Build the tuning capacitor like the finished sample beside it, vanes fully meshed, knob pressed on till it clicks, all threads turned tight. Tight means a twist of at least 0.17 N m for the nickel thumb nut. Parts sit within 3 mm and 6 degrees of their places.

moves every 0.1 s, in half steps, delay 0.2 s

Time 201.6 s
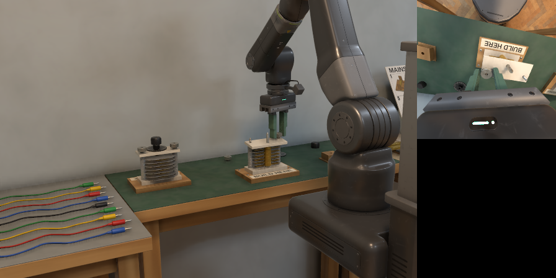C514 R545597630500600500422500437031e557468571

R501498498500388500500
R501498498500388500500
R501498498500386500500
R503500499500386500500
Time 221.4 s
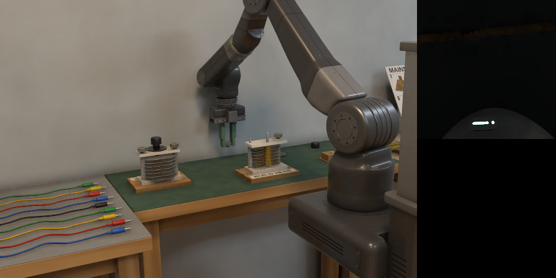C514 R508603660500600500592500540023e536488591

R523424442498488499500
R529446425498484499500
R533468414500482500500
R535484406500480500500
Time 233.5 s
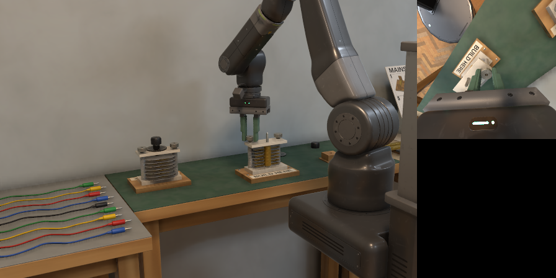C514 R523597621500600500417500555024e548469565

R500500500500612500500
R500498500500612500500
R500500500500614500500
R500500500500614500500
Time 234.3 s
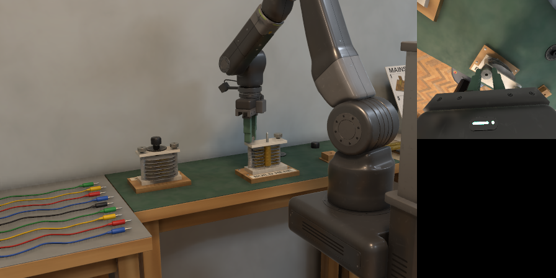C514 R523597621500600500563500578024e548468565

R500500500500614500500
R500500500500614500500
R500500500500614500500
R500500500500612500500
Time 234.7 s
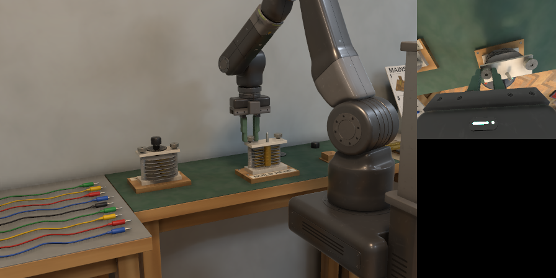C514 R523597621500600500600500506024e548469565

R500500500500612500500
R500500500501614498500
R502500501501614498500
R502500501500614500500
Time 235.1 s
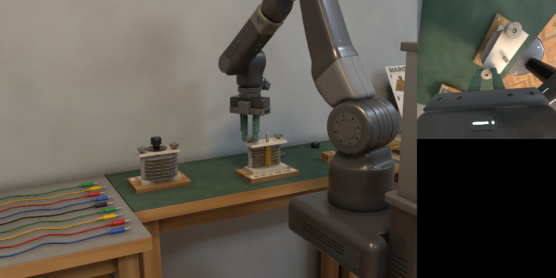C514 R523597621500600500571500430024e548469565

R502500501500614500500
R500500500500612500500
R500500500500612500500
R500498500500606500510
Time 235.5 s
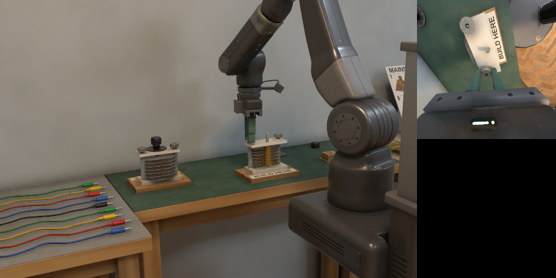C514 R523597621500600500496500400024e548469565

R500498500500568500507
hold
R501498498500504500500
R503500499
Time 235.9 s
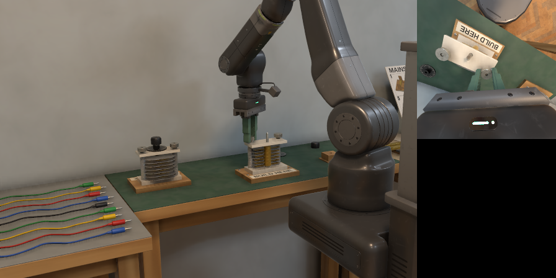C514 R523597621500600500439500420034e548469565

R503500499
hold
hold
hold
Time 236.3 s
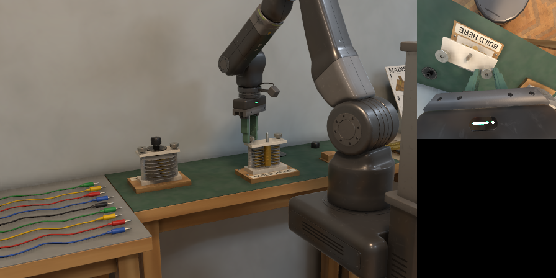C514 R523597621500600500439500421031e548469565

hold
R501498498500454500500
R501498498500406500500
R501498498500388500500
R503500499500388500500
R503500499500386500500
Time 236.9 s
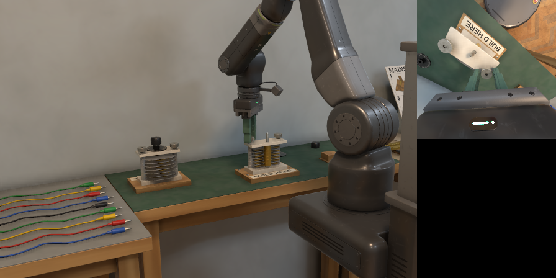C514 R523597621500600500488500401031e548469565

R503498499500386500500
R501498498500388500500
R501498498500388500500
R501500498500386500500
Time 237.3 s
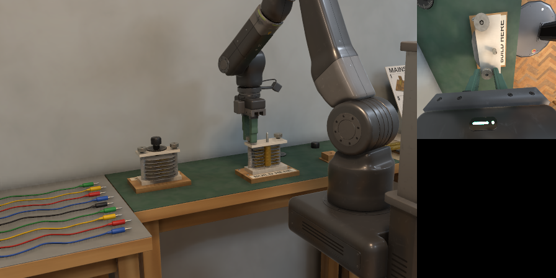C514 R523597621500600500557500418031e548469565

R503498499500386500500
R503498499500386500500
R503498499500388500500
R501500498500388500500
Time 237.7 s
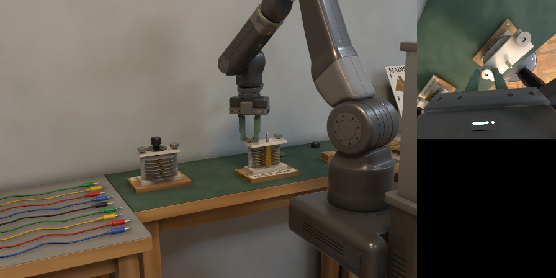C514 R523597621500600500599500488031e548468565

R501498498500386500500
R501498498500386500500
R502498501500386500500
R502500501500388500500
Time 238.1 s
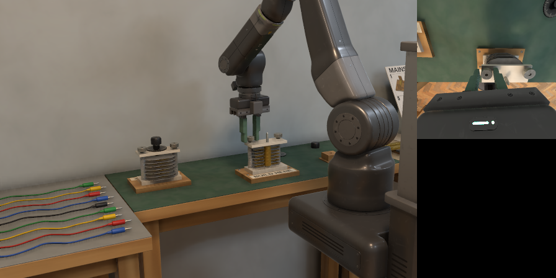C514 R523597621500600500569500573031e548468565

R501500498500388500500
R501498498500386500500
R501498498500386500500
R503498499500386500500
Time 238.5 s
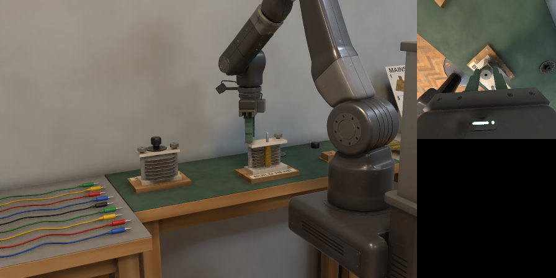C514 R523597621500600500503500600031e548468565

R503500499500388500500
R501498498500388500500
R501498498500386500500
R501498498500386500500
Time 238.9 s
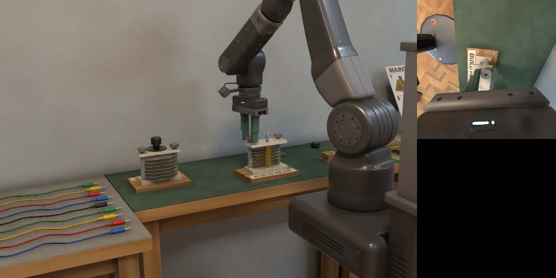C514 R523597621500600500428500569031e548469565

R503500499500388500500
R503500499500388500500
R503498499499394502500
R501498498499432502500
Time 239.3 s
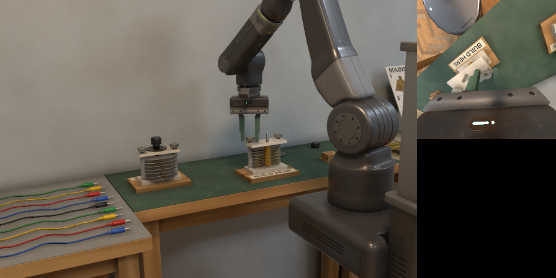C514 R523597621500600500400500493031e548469565

hold
R501500498500496500500
R501500498500500500485
hold
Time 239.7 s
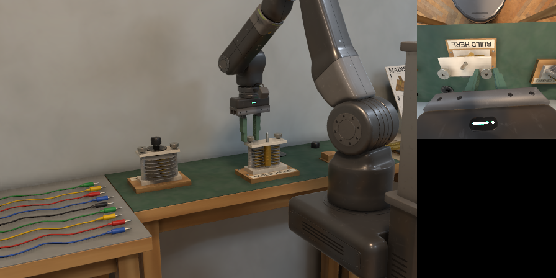C514 R523597621500600500411500454031e548469565

hold
R503498499
hold
hold
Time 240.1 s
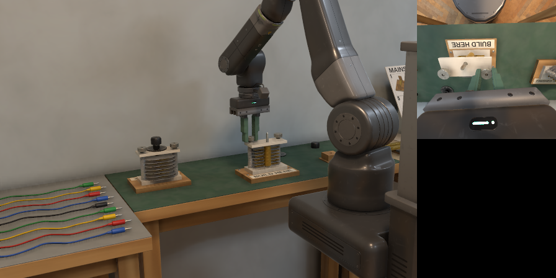C514 R523597621500600500411500454022e548469565

R501498498500546500492
R501498498500592500500
R501498498500612500500
R501498498500614500500
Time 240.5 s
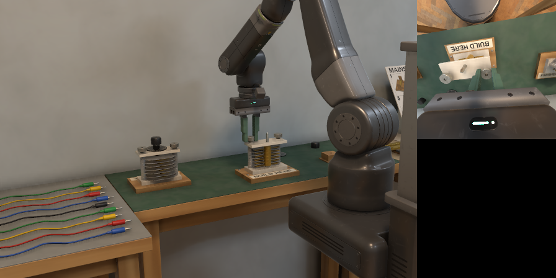C514 R523597621500600500401500485022e548469565

R501498498501614498500
R501498498501612498500
R500498500500612500500
R500498500500614500500
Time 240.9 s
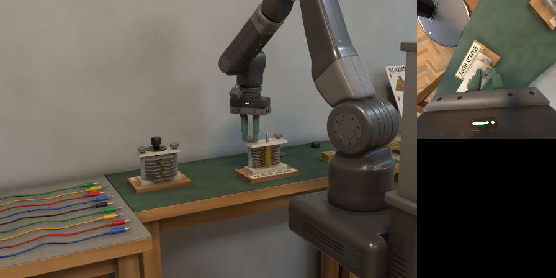C514 R523597621500600500429500571022e548469565

R500498500500614500500
R500498500500614500500
R500498500500614500500
R500498500500612500500
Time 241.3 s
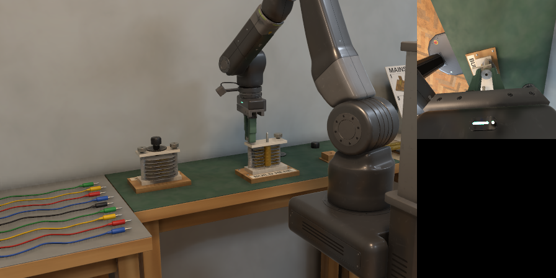C514 R523597621500600500495500600022e548468565

R500498500500612500500
R500498500500614500500
R500498500500614500500
R500498500500614500500
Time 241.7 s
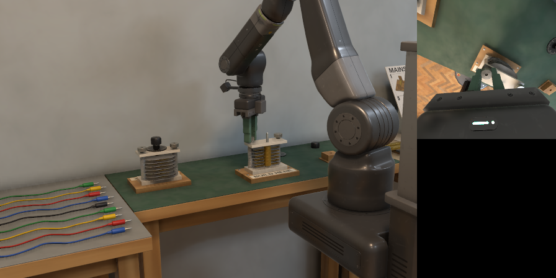C514 R523597621500600500571500571022e548468565

R500498500500614500500
R500498500500612500500
R500498500500612500500
R500498500500614500500
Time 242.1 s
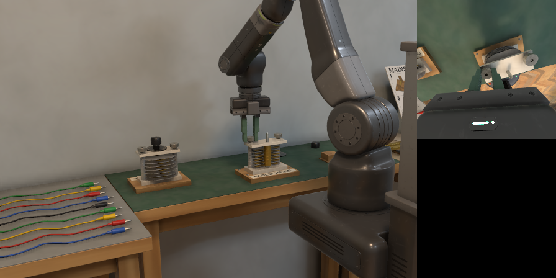C514 R523597621500600500600500495022e548468565

R500498500500614500500
R500498500500614500500
R502498501500614500500
R502498501500614500500
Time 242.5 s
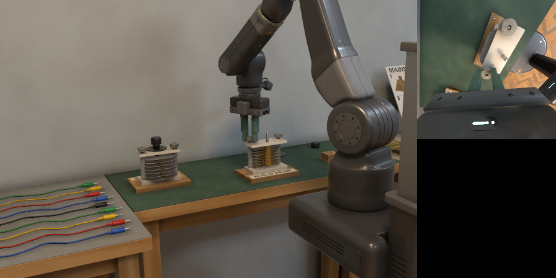C514 R523597621500600500555500417022e548469565

R502498501500612500500
R502498501500612500500
R502498501500614500500
R500498500500606500510
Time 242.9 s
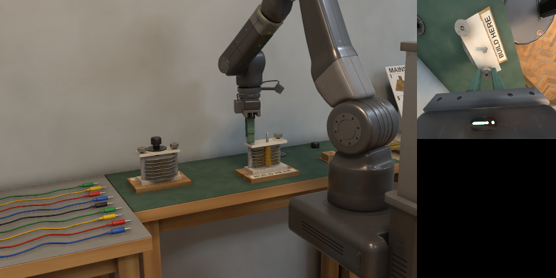C514 R523597621500600500476500403022e548469565

R500498500500568500509
hold
hold
R503498499
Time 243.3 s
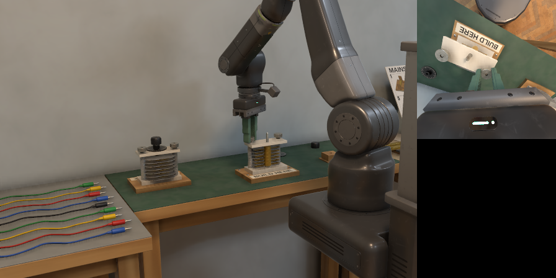C514 R523597621500600500439500421026e548469565

R503498497500500500500
hold
hold
hold
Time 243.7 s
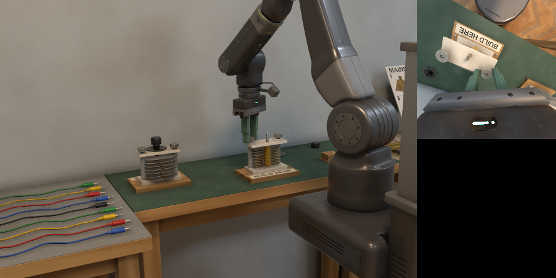C514 R523597621500600500439500421031e548469565

R501500498500454500500
R501500498500406500500
R503500499500388500500
R503498499500388500500
R503498499500386500500
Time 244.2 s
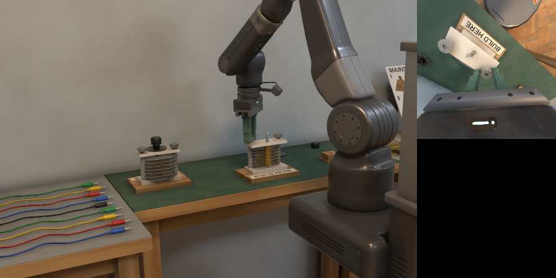C514 R523597621500600500478500402031e548469565

R501498498499386502500
R501498498499388502500
R500498500500388500500
R502498501500386500500
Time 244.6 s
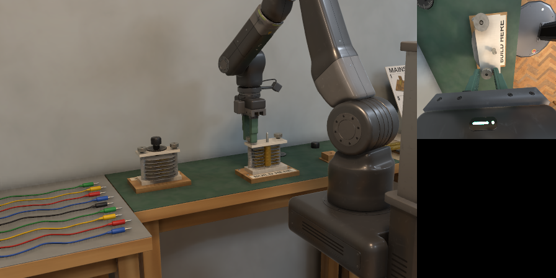C514 R523597621500600500557500418031e548468565

R503500499500386500500
R503500499500386500500
R501498498500386500500
R501498498500388500500
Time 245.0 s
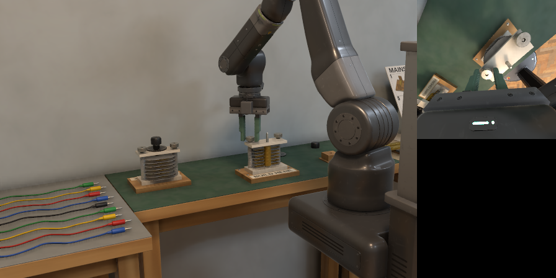C514 R523597621500600500599500488031e548469565

R501498498500388500500
R501500498500386500500
R501500498500386500500
R503498499500388500500
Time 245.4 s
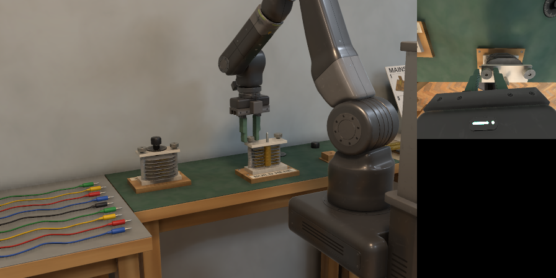C514 R523597621500600500576500565031e548469565

R503498499500388500500
R503498499500386500500
R501498498500386500500
R501498498500386500500
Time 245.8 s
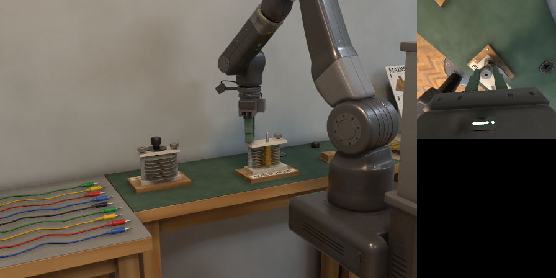C514 R523597621500600500492500600031e548469565

R501500498499386502500
R503500499499388502500
R503498499500388500500
R501498498502386501500
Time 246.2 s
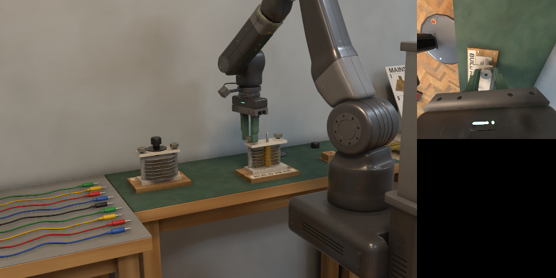C514 R523597621500600500428500569031e548469565

R501498498502386501500
R503498499500388500500
R500498500500394500500
R500500500500432500500
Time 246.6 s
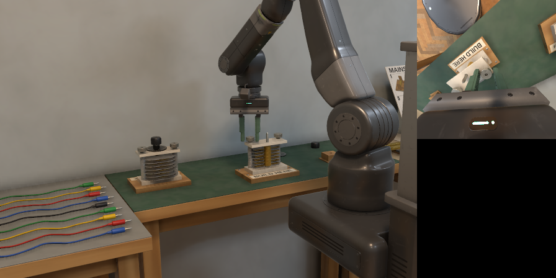C514 R523597621500600500402500483031e548468565

hold
hold
R503498499500500500484
hold
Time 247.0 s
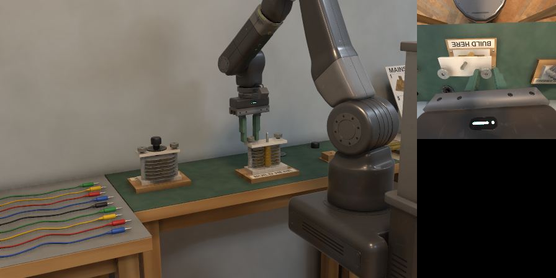C514 R523597621500600500411500454031e548469565

hold
hold
hold
hold
hold
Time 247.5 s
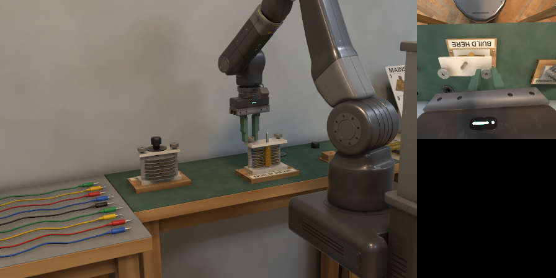C514 R523597621500600500411500454024e548469565

hold
R501500498500546500500
R501500498500594500500
R501500498500612500500
R501500498500612500500
R501500498500614500500
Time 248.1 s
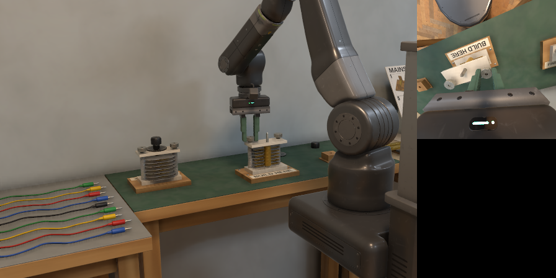C514 R523597621500600500401500516024e548469565

R501500498500614500500
R501500498500614500500
R499500497500612500500
R499500497500612500500
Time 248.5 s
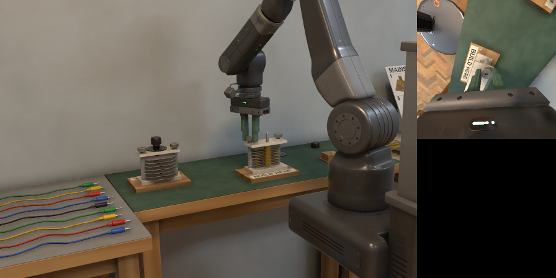C514 R523597621500600500438500578024e548469565

R498500499500614500500
R498500499500614500500
R498500499500614500500
R498500499500614500500
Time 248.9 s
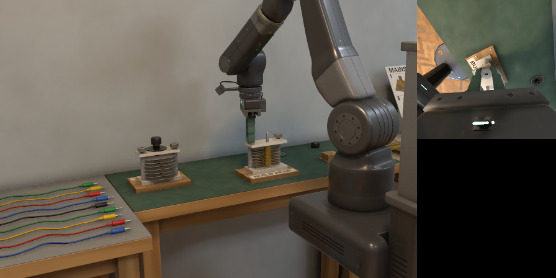C514 R523597621500600500526500597024e548468565

R498500499500612500500
R499500502500612500500
R499500502500614500500
R499500502500614500500
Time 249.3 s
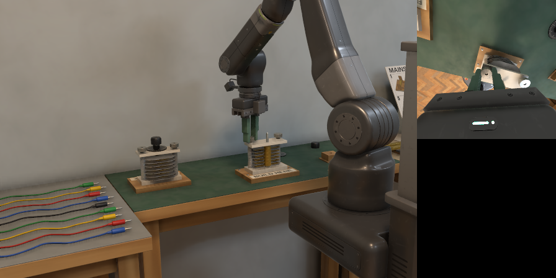C514 R523597621500600500584500555024e548468565

R499500502500614500500
R499500502500612500500
R499500502500612500500
R501500503501614498500
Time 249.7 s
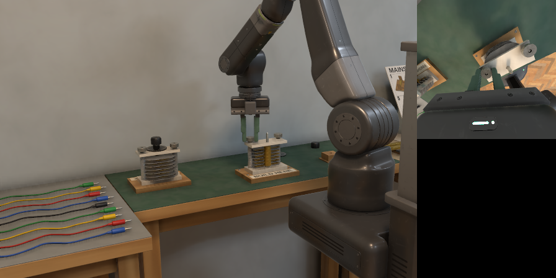C514 R523597621500600500597500475024e548469565

R502500501501614498500
R502500501500614500500
R502500501500612500500
R502500501500612500500
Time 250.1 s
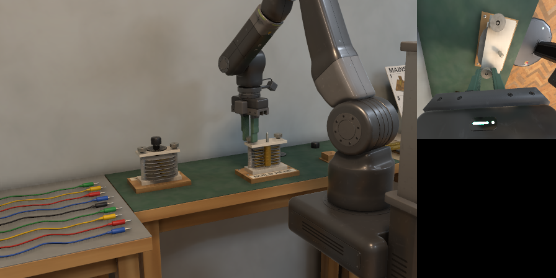C514 R523597621500600500546500411024e548469565

R502500501500614500500
R502500501500614500500
R503498499500606500510
R503498499500566500507
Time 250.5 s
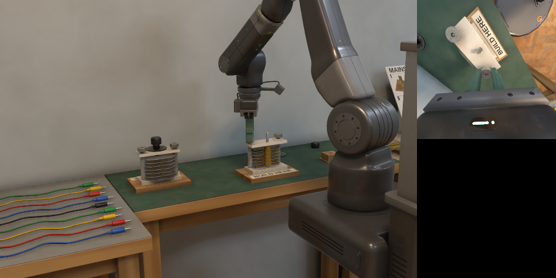C514 R523597621500600500465500406024e548469565

R503498499500526500500
hold
hold
hold
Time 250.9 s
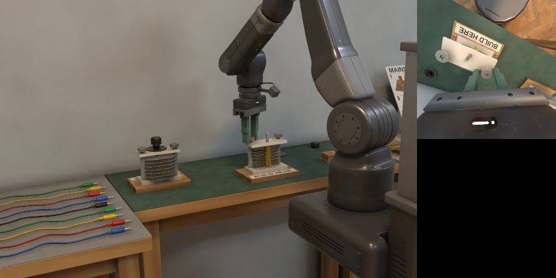C514 R523597621500600500439500421032e548468565

R501500498
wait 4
R501498498500454500500
R501498498500408500500
R503498499500390500500
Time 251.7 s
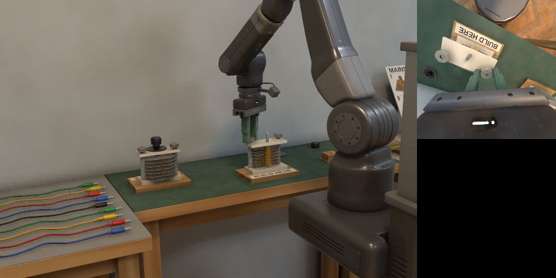C514 R523597621500600500449500414031e548468565

R503498499500388500500
R502500501500388500500
R500500500500388500500
R501498498500388500500
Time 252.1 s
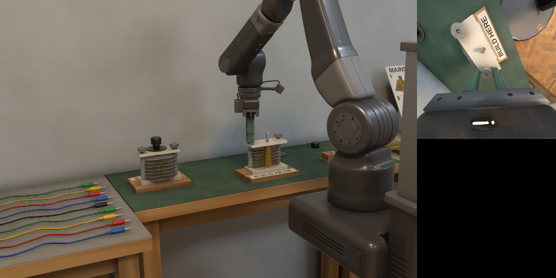C514 R523597621500600500518500402031e548469565

R501498496500388500500
R503498499500388500500
R503500499500388500500
R501500498500388500500
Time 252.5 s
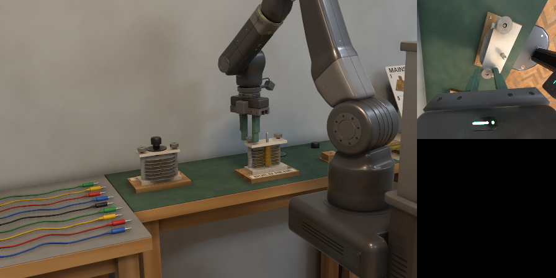C514 R523597621500600500590500456031e548469565

R501498498500388500500
R501498498500388500500
R503498499500390500500
R503498499500390500500
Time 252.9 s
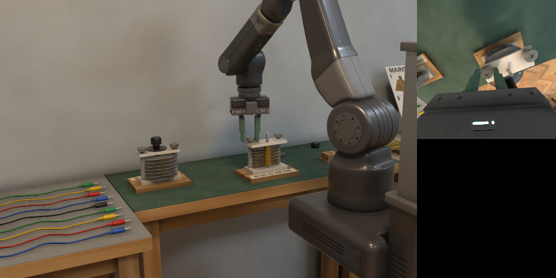C514 R523597621500600500597500526031e548469565

R503498499500388500500
R501500498500388500500
R501500498500388500500
R500498500500388500500
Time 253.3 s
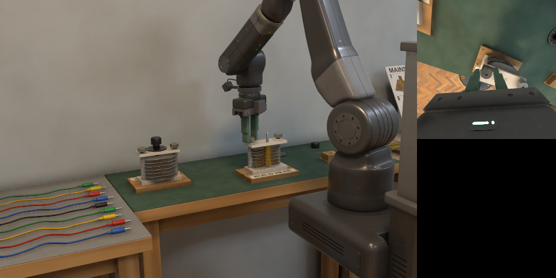C514 R523597621500600500538500593031e548468565

R502498501500388500500
R503498499500388500500
R501498498500388500500
R501498498500388500500
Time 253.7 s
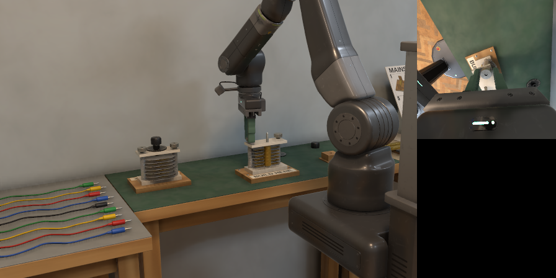C514 R523597621500600500467500594031e548469565

R501500498500396500500
R503500499500434500500
hold
hold
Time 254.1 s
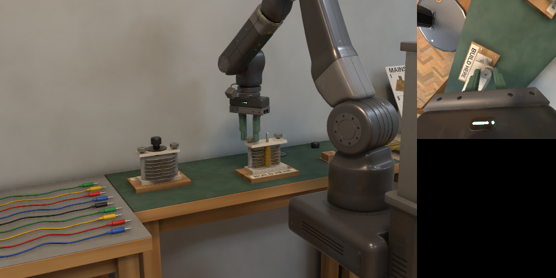C514 R523597621500600500410500543031e548469565

R501498498499500502482
hold
hold
hold
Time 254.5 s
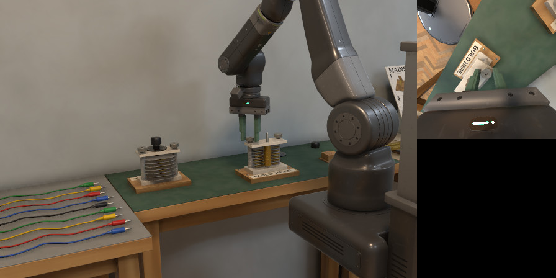C514 R523597621500600500409500541031e548468565

hold
hold
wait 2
R500500500500544500500
R500500500500588500500
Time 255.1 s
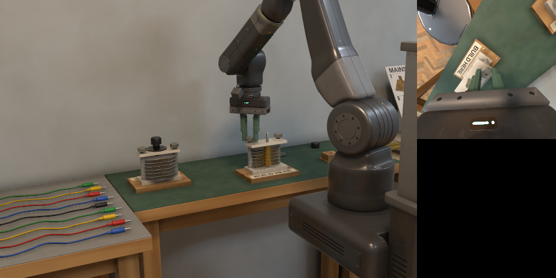C514 R523597621500600500409500541023e548469565

R500500500501606498500
R500500500501608498500
R500500500500608500500
R500500500500608500500
